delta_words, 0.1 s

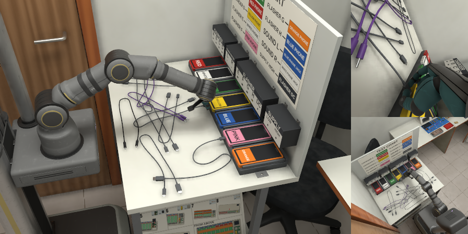R 113 932 1161, 30 94 15, -26 -7 96, 2, tips 16 29 90, 16 49 91, 6 38 53. Base. Camera 1760, -1 65 76, 100 1 0

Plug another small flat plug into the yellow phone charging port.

R right 7 near 1 tipaway 0 close 2t501521486i504480485m500500500 B500500500
